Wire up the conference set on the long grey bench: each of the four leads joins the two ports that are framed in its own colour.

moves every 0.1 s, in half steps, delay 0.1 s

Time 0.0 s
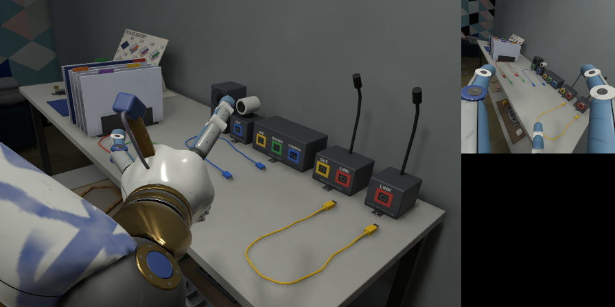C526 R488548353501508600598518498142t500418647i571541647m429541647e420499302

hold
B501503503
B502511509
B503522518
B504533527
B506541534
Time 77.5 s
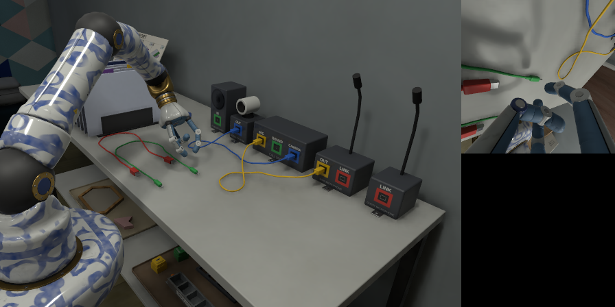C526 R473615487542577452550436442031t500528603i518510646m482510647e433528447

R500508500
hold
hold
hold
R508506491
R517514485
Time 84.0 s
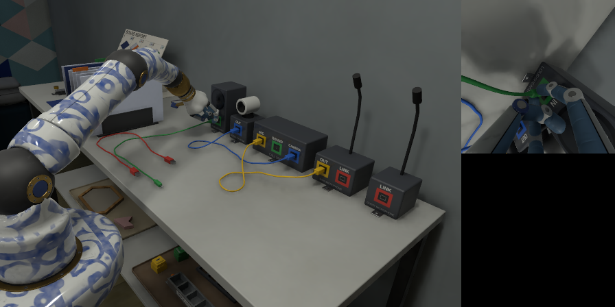C526 R488615560551573545555432549018t500528602i511499642m489498643e444548455

R521502516
hold
hold
R501502498
R493502493
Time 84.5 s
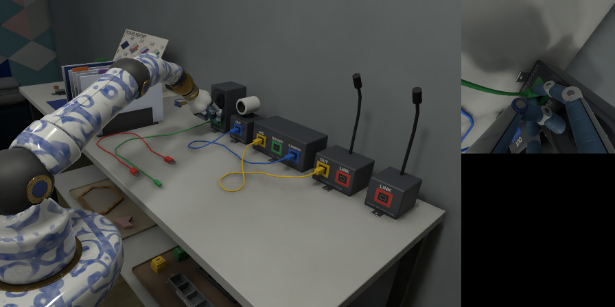C526 R490615562551574545555432549020t500528602i510494640m489493640e444553456

R490502489
R492502490
R494500494
hold
hold
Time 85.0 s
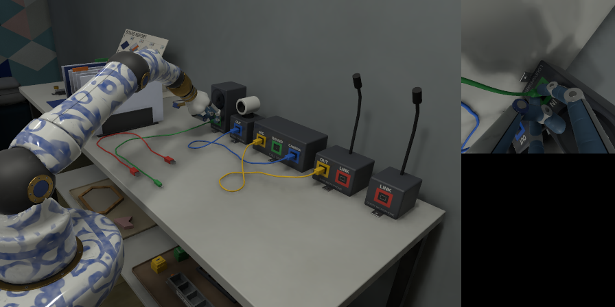C526 R489616561551573545555432548017t500528602i512500643m490500643e444548455

Ri497502497m502502497
Rt500500501i510505499m490506499
hold
R498498499i510504498m490505498
Ri507506501m493506501
Ri501505504m499504504
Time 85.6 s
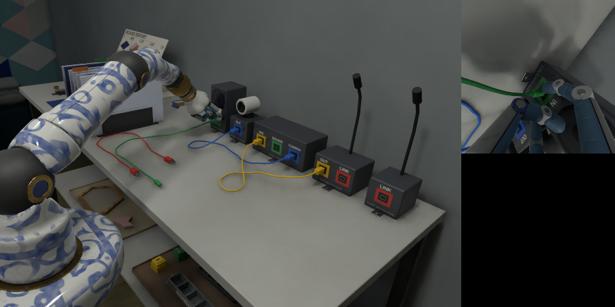C526 R489616560551573545555432548030t500528603i520505641m481505642e444548454

Rt500500499i497503504m502503504
Ri496501504m504501503
Ri496500502
hold
hold
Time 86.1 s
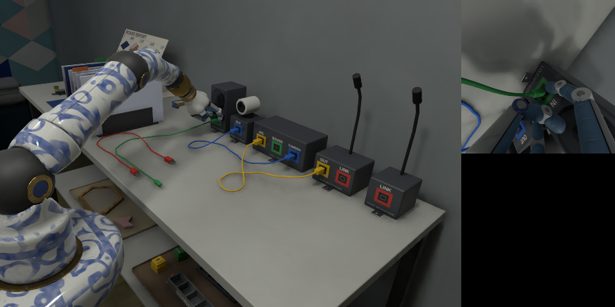C526 R489616560551573545555432549032t500528602i520510646m481510646e444548454

R491480487t500500501
R479460473500502500500
R468450446499514502500m500501500
R457454423498530503500e459418467
R451462402498546503500e446426470
